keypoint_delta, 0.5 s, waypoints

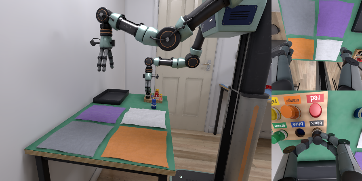R 107 294 1178, 0 100 0, -18 0 -98, 18, tips 0 -17 145, 12 18 146, -12 17 146. L -144 71 760, 0 100 0, 17 0 99, 126, tips 0 75 145, 12 -74 147, -12 -74 147. Base. Camera 386, 0 24 97, 100 -2 0

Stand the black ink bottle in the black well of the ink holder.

R500512500498500485503500514t500511496i500490497m500491497 L500500500500500500500500500 B500500500
